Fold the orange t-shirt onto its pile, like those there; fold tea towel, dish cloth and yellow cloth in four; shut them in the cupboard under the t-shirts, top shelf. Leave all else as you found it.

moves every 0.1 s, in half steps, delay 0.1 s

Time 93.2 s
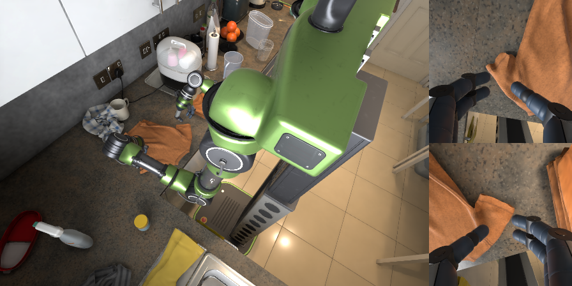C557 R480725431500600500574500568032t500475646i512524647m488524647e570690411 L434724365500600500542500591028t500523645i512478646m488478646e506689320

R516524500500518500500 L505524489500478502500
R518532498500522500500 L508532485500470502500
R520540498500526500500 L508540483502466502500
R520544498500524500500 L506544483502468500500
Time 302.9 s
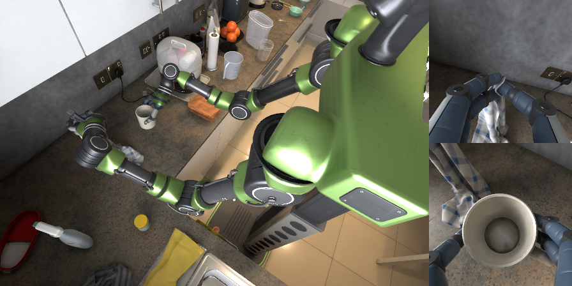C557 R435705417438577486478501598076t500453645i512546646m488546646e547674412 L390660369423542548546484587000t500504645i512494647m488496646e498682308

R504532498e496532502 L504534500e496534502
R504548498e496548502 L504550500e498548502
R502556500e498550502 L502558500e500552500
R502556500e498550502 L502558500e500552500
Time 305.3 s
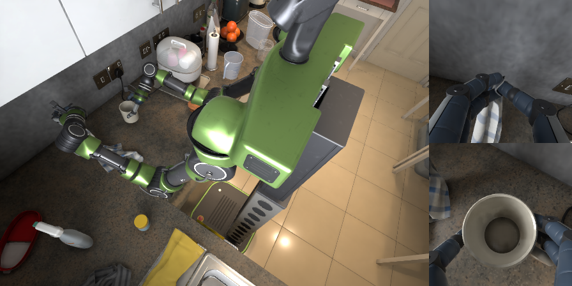C557 R405721438437577486479501598076t500453645i512546646m488546646e519690431 L360677391424543549547484587000t500504645i512494647m488496646e469699328

B512499499
hold
hold
hold
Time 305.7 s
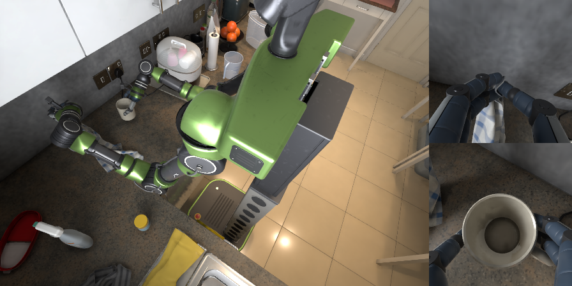C557 R402721441437577486479501598076t500453645i512546646m488546646e514690434 L357676394424543549547484587000t500504645i512494647m488496646e464699332

hold
hold
hold
hold
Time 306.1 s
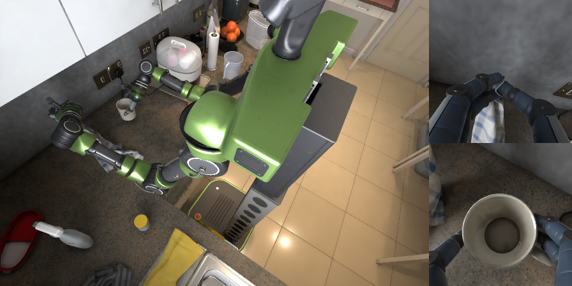C557 R402721441437577486480501598076t500453645i512546646m488546646e514690434 L357676393424543549547484587000t500504645i512494647m488496646e464698332

hold
hold
hold
hold
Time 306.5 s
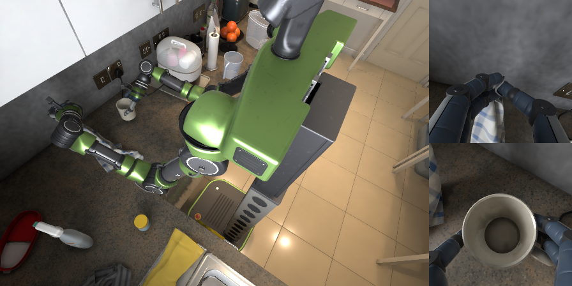C557 R402721441437577486480500598076t500453645i512546646m488546646e514690434 L357676393424542549547484587000t500504645i512494647m488496646e464698332

hold
hold
hold
hold
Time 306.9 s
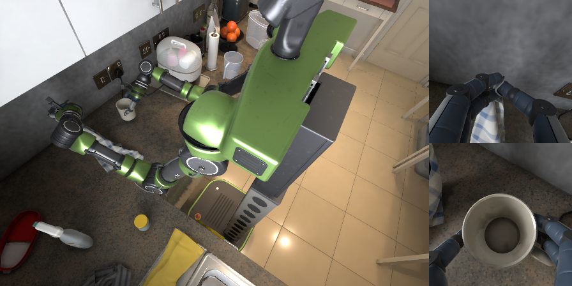C557 R402721441437577486480501598076t500453645i512546646m488546646e514690434 L357676394424543549547484587000t500504645i512494647m488496646e464698332

hold
hold
hold
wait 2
R498496502
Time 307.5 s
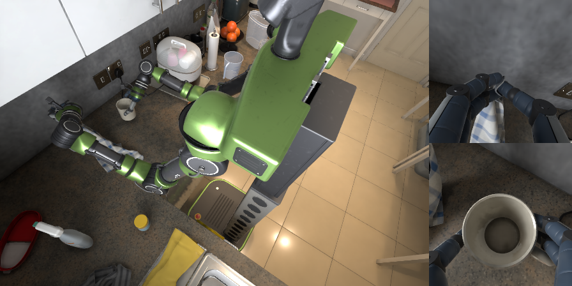C557 R402721441437577486480501598076t500453645i512546646m488546646e514690434 L357676393424543549547484587000t500504645i512494647m488496646e464698332

R491498505
R481500510
R472502513500498500500
R466502514
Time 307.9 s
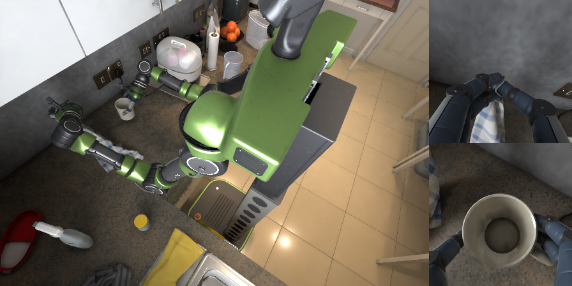C557 R400721442437577486479501598076t500453645i512546646m488546646e512689435 L357676393424542549547484587000t500504645i512494647m488496646e464698332

R466504516
R470508515
R474512515502498502500
R476516514
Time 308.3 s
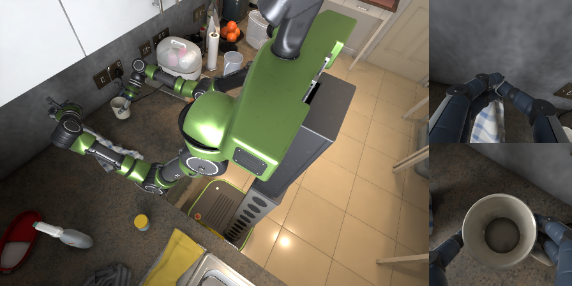C557 R393723445438577486478501598076t500453645i512546646m488546646e506682438 L357676393424543549547484587000t500504645i512494647m488496646e464698332

R480518514
R487518509
R495516506
hold
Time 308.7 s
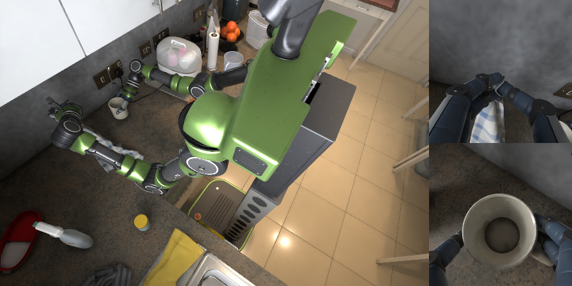C557 R389727447437576486478500597076t500453645i512546646m488546646e501677440 L357676393424543549547484587000t500504645i512494647m488496646e464698332

hold
hold
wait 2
R504498500
R504500500
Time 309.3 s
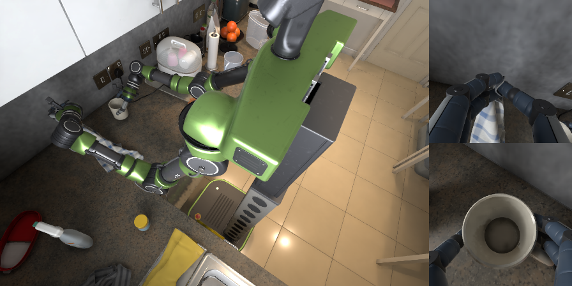C557 R389728447437576486478500597076t500453645i512546646m488546646e501676440 L357676393424542549547484587000t500504645i512494647m488496646e464698332

R504502500
R504502498
R504502498
R504502498
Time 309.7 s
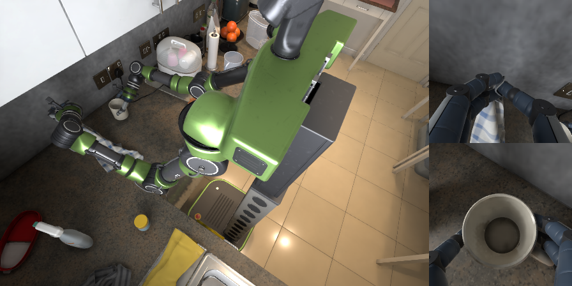C557 R389729447437576486478500597076t500453645i512546646m488546646e500676440 L357676393424543549547484587000t500504645i512494647m488496646e464698332

R504504500
R504504500
R504496500
hold
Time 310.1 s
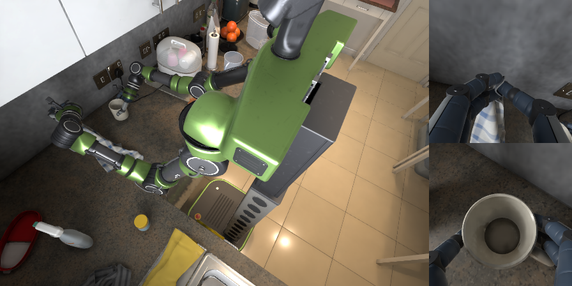C557 R389730447437576486478500597076t500453645i512546646m488546646e500676440 L357676393424542549547484587000t500504645i512494647m488496646e464698332

hold
hold
hold
hold
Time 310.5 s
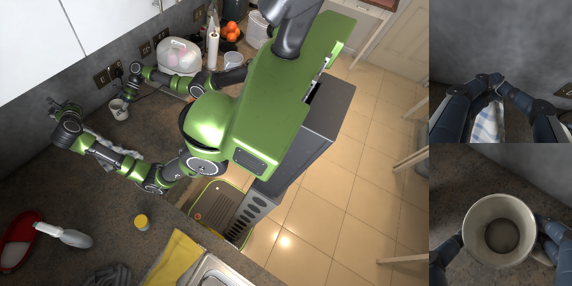C557 R389730447437576486478500597076t500453645i512546646m488546646e500676440 L357676393424543549547484587000t500504645i512494647m488496646e464698332

Ri500486499
R504498500t500507500i500493500m500494500
Rt500499500i500501500m500501500
Rt500498500i500502500m500502500
Rt500498500i500503500m500503500
Rt500497500i500504500m500504500
Rt500492500i500508500m500508500
Rt500488500i500512500m500512500
Ri500510500
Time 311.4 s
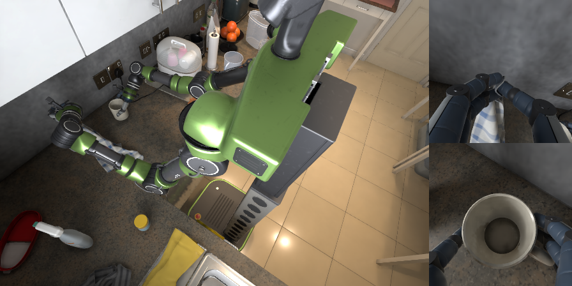C557 R389730447437576486478500597086t500448645i512551647m488551646e500676440 L357676393424542549547484587000t500504645i512494647m488496646e464698332

hold
hold
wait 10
R508490499
R514480502
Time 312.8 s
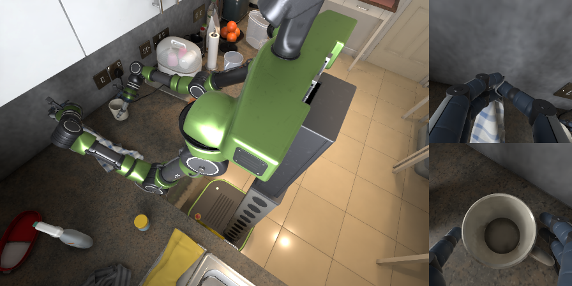C557 R389730447437576486478500597105t500438645i512561647m488561646e500676440 L357676393424542549547484587000t500504645i512494647m488496646e464698332

R526462503
R536444504
R546434499
R551432496500502502500
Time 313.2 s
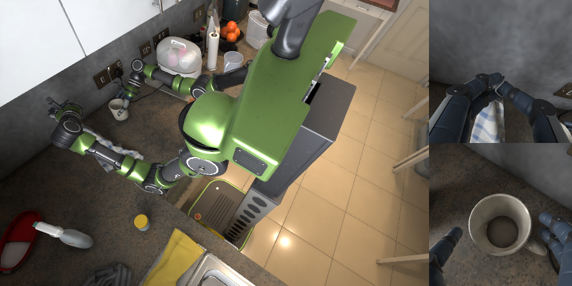C557 R392724447437576486478500598105t500438645i512561647m488561646e504680439 L357676393424543549547484587000t500504645i512494647m488496646e464698332

R555438490499504506500
R560446484497506510500
R565456477496510514500
R570464471496512518500
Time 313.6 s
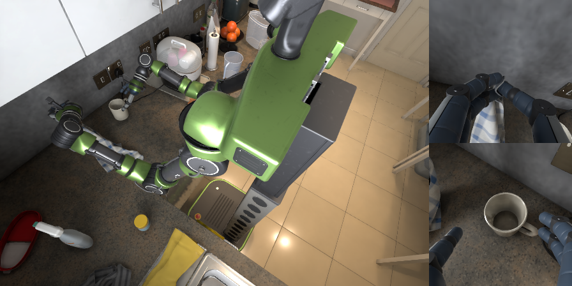C557 R401713446435574487480499598105t500438645i512561647m488561646e513688437 L357676393424542549547484587000t500504645i512494647m488496646e464698332

R572472468498514522500
R576476464497516526500
R578480464497516526500
R580484467495514526500
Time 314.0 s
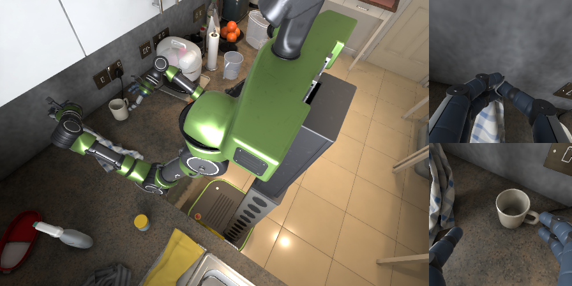C557 R413707441425566492489499599106t500438645i512561647m488561646e528700430 L357676393424542549547484587000t500504645i512494647m488496646e464698332

R582488471497512524500
R581494475497510524500
R583496477499508524500
R585498479499508524500
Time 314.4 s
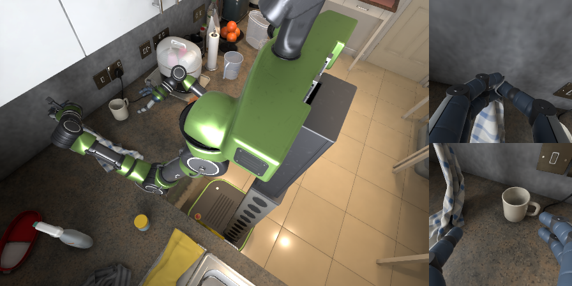C557 R427705435416554498497500600106t500438645i512561647m488561646e547707422 L357676393424542549547484587000t500504645i512494647m488496646e464698332

R587500481500508522500
R587502481500508522500
R576502484500506520500
R560500486500504516500
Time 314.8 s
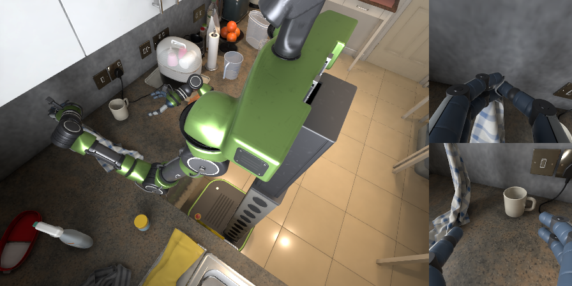C557 R442705432409542502502500600106t500438645i512561647m488561646e567710413 L357676393424542549547484587000t500504645i512494647m488496646e464698332

R537500492501504510500
R519500496
hold
hold
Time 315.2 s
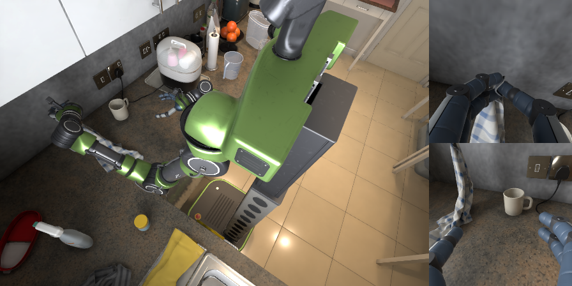C557 R450705430406535504504500600106t500438645i512561647m488561646e577710408 L357676393424542549547484587000t500504645i512494647m488496646e463698332

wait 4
R502500498
hold
hold
hold
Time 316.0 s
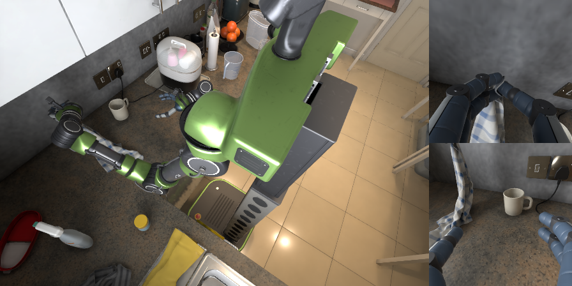C557 R450705430406535504505500600106t500438645i512561647m488561646e578709408 L357676393424543549547484587000t500504645i512494647m488496646e464698332

B499500500
B491500500
B478500501
B464500501
B452500502
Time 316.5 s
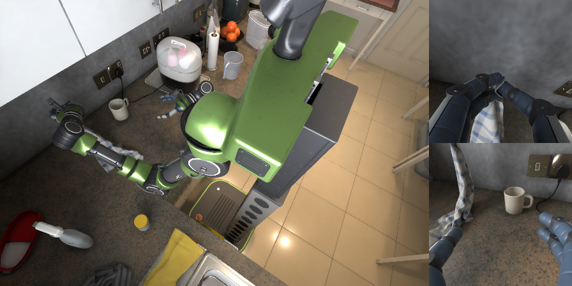C557 R452706429406535504504500600106t500438645i512561647m488561646e581709406 L359677392424543549547484587000t500504645i512494647m488496646e467698329

B444499502
B439499502
B439500502
B444500502
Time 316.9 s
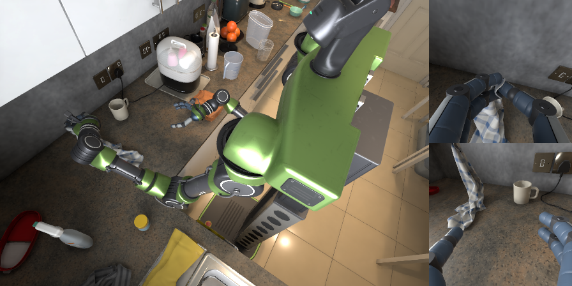C557 R473704414406534504504500600106t500438645i512561647m488561646e600709394 L380676377424542549547484587000t500504645i512494647m488496646e487699317

B452500502
B462500502
B475500501
hold
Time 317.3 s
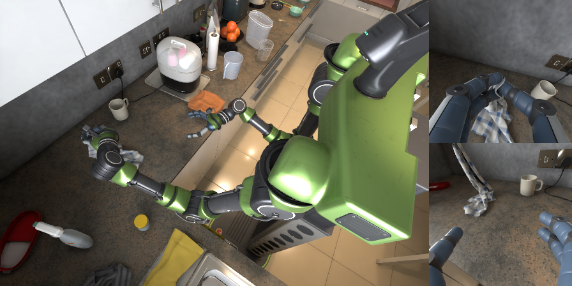C557 R490704403406534503503500600106t500438645i512561647m488561646e617710383 L398676365423542548546484587000t500504645i512494647m488496646e504698305

hold
hold
hold
hold
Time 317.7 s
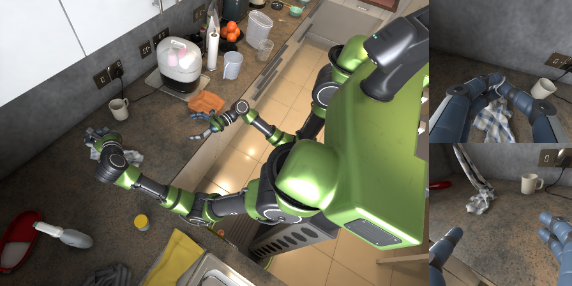C557 R491705402406535503503500600106t500438645i512561647m488561646e619709381 L399677364423543548546484587000t500504645i512494647m488496646e506698304

hold
hold
hold
hold
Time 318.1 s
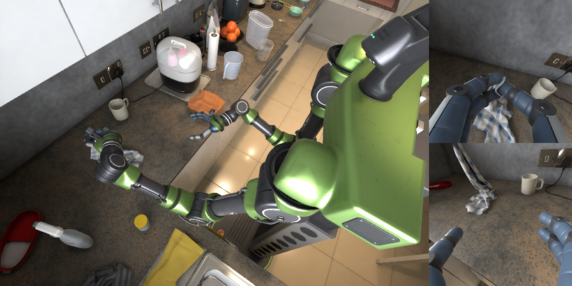C557 R492704401406534503503500600106t500438645i512561647m488561646e620709381 L399676364423542548546484587000t500504645i512494647m488496646e506698304

hold
hold
hold
hold
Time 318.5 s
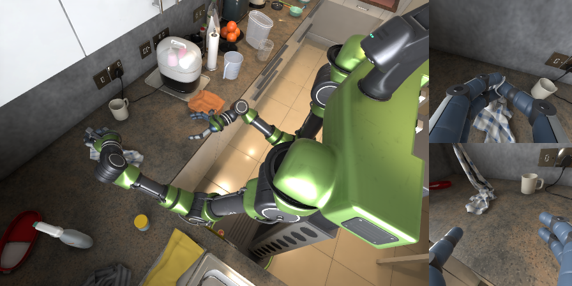C557 R491705402406535503503500600106t500438645i512561647m488561646e619709381 L399676364423543548546484587000t500504645i512494647m488496646e506698304

R502494500 L504492498
R502482500e498482502 L502480500e498482502
R502464500e498464502 L500462500e498464502
R502446500e498450502 L502446500e498448502
